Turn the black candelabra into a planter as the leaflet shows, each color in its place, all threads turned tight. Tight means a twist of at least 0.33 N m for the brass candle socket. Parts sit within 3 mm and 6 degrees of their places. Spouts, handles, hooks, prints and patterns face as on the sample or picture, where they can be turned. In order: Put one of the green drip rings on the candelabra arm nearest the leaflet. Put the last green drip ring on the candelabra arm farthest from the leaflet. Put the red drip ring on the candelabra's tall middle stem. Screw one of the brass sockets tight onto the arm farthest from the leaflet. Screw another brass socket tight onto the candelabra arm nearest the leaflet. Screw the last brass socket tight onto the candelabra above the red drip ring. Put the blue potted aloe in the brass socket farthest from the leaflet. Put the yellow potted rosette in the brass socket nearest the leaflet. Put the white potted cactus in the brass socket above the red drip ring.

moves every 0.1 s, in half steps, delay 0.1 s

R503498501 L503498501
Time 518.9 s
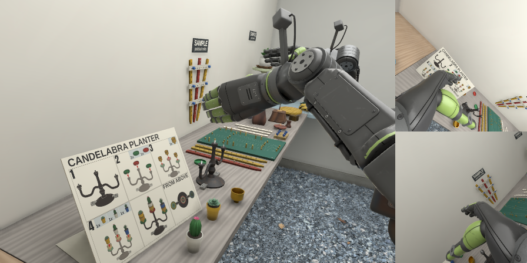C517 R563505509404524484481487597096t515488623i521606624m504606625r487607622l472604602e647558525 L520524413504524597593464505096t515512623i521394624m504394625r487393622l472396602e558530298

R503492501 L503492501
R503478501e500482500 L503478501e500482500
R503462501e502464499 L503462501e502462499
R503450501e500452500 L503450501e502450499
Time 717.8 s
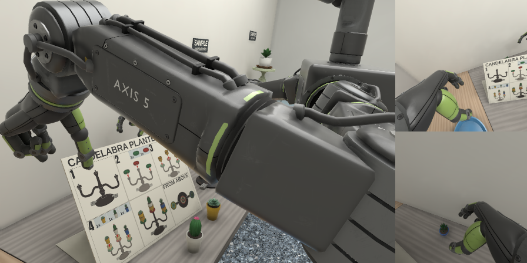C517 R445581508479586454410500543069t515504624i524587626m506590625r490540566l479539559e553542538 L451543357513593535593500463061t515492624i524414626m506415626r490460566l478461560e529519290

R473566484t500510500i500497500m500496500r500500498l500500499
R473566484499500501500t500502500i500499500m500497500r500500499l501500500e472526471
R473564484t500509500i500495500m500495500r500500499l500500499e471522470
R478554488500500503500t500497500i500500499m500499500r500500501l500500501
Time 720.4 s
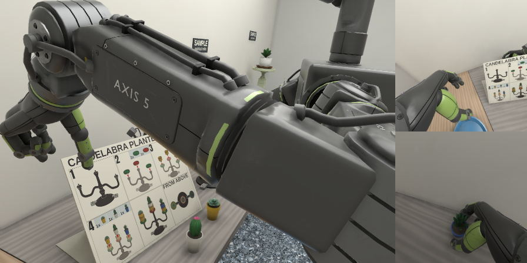C517 R429621494477585452410500543054t515513624i524582626m506581625r490540566l478539560e536561515 L451543357513593535593500463061t515492624i524414626m506415626r490460566l478461560e530519290

Rt500504500i500495500m500495500
Rt500504500i500495500m500495500
Rt500504500i500494500m500495500
Rt500504500i500494500m500495500
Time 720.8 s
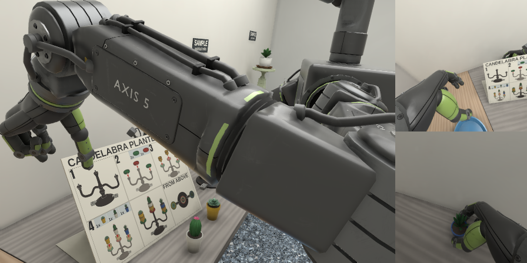C517 R429621494477585452410500543044t515517624i524577626m506575625r490540566l479539560e536561515 L451543357513593535593500463061t515492624i524414626m506415626r490460566l478461560e530519290

Rt500499500i500494500m500500499
Rt500503499i500498499m500498499
Rt500509499i499497499m500496499r500500498l500500498
Rt501516498i499495499m500493499r500500497l501500497
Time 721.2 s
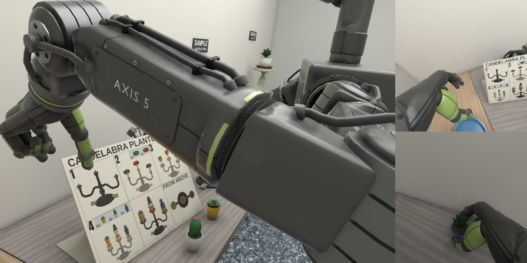C517 R429621494477585452410500543041t515516625i524572626m506573625r490540566l479539560e536561515 L451543357513593535593500463061t515492624i524414626m506415626r490460566l478461560e530519290

Rt501516498i499494499
Ri499492499m500492498r500500497l501501497
Rt501515497i499491498m500491497r500500497
Rl501500498
Rr500500497l500500498
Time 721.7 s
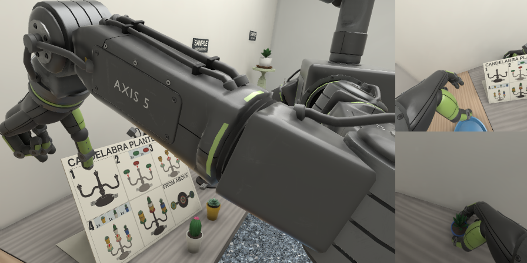C517 R429621494477585452410500543038t515519624i524572626m506573625r490540562l479540556e536561515 L451543357513593535593500463061t515492624i524414626m506415626r490460566l478461560e530519290

hold
R503494500i499493499r500501497l500500498
R504476504
R510456510r500501498l500501498
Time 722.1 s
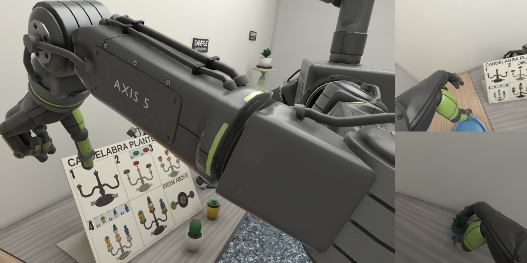C517 R430621494478585452410500543038t515518624i524572625m506572625r490540559l479540553e536561515 L451543357513593535593500463061t515492624i524414626m506415626r490460566l478461560e530519290

R525436532e526470547
R540424547e540464562
R550418560m500492498r499501499l500501499e551462565
R551420562499502501500e554464559
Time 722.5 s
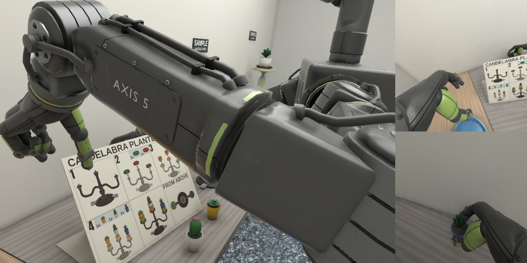C517 R435607501477585452410500543038t515518624i524572626m506572625r490541557l478541552e542555525 L451543357513593535593500463061t515492624i524414626m506415626r490460566l478461560e530519290

R551420562500506500500e554460553
R553420560499510499500r500502499
R554420562500514500500
R561428563500516500500
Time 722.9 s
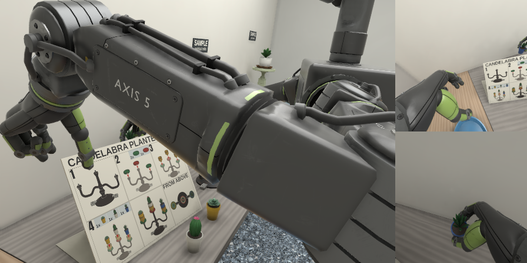C517 R446590514474585453412500548038t515519624i524572626m506572625r490542556l478542551e554547537 L451543357513593535593500463061t515492624i524414626m506415626r490460566l478461560e530519290

R568434562499518501500
R574442562497518500500
R579452562499520499500
R585460560500520500500
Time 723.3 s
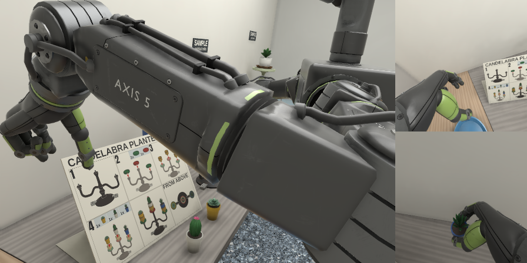C517 R461577528468584457420500560038t515519624i524572626m506572625r490543556l478542551e570540545 L451543357513593535593500463061t515492624i524414626m506415626r490460566l478461560e530519290

R589470558500520500500
R594476557500522500500
R596484554499522499500
R599492552499520499500
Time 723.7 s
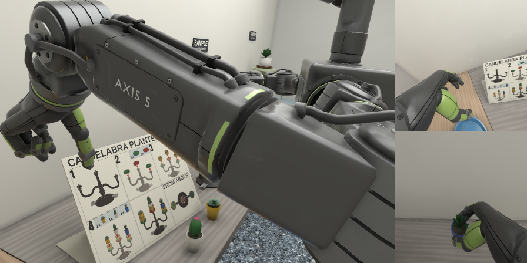C517 R480571541461585463431499572038t515519624i524572626m506572625r490543556l478542551e589531548 L451543357513593535593500463061t515492624i524414626m506415626r490460566l478461560e529519290

R599494549500520500500
R599496549500522500500
R601498547499522499500e581446475
R604500542499520499500e581444466
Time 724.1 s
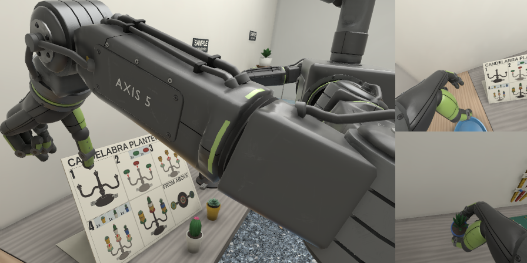C517 R501571552456585470443499582038t515519624i524572626m506572625r490543556l478542551e609519546 L451543357513593535593500463061t515492624i524414626m506415626r490460566l478461560e529519290

R605504535500518500500e579448461
R607510522500516500500e569450456
R602516502500516500500e569460453
R594524485499514499500e562478455
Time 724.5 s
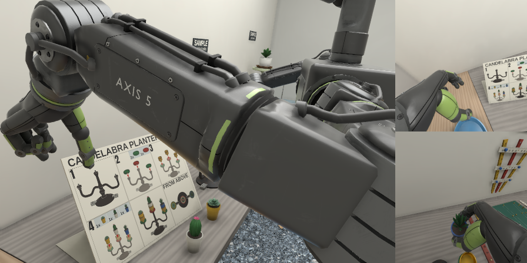C517 R523572558452584476455499589038t515519624i524572626m506572625r490543556l478542551e626507538 L452542357513593535593501463061t515492624i524414626m506415626r490460566l478461560e529519290

R567522474499510499500
R542516474500506500500
R519510482
hold
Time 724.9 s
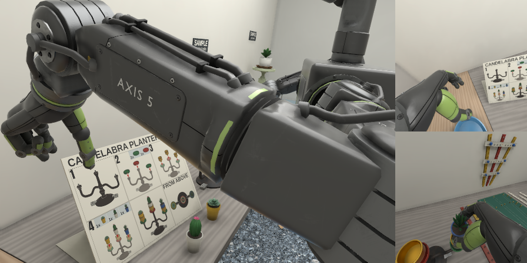C517 R536577553450584480462499592038t515519624i524572626m506572625r490543556l478542551e637506530 L452543357513593535593501463061t515492624i524414626m506415626r490460566l478461560e529519290

R500500500499500499500
R499498501
hold
hold
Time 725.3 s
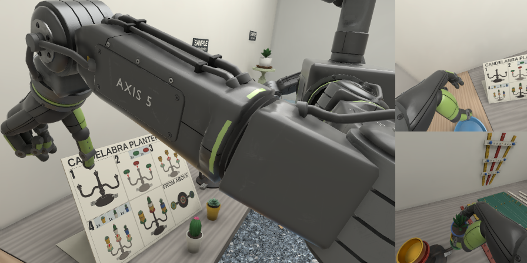C517 R536577553450584479462500592038t515519624i524572626m506572625r490543556l478542551e637506529 L452543357513593535593501463061t515492624i524414626m506415626r490460566l478461560e529519290

R500502497
R502506496
R502508496
R500508497
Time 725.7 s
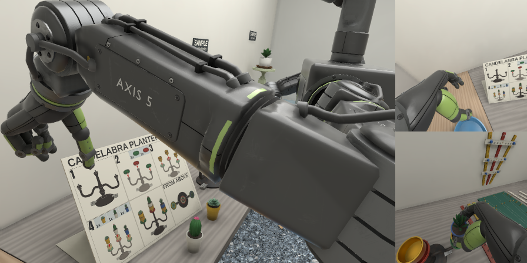C517 R536578553451584479462500592038t515519624i524572626m506572625r490543556l478542551e637506529 L452543357513593535593501463061t515492624i524414626m506415626r490460566l478461560e529519290

R500510500
R500510500
R500508500
R500508500
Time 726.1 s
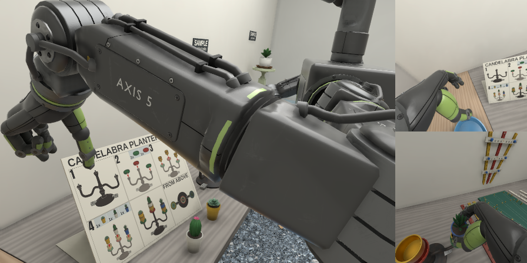C517 R536581553451584479462500592038t515519624i524572626m506572625r490543556l478542551e637508530 L452543357513593535593501463061t515492624i524414626m506415626r490460566l478461560e529519290

R500508500
R501510499
R501508499
R500508500
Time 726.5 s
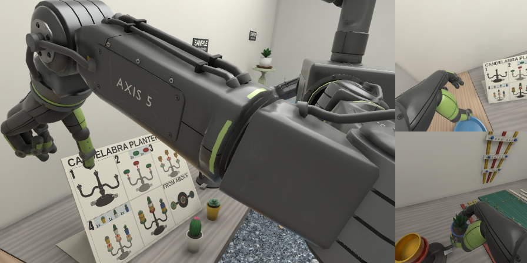C517 R536583553450584479462500592038t515519624i524572626m506572625r490543556l478542551e637509530 L452543357513593535593501463061t515492624i524414626m506415626r490460566l478461560e529519290

R500508500
R500510500
R500510500
R500508500
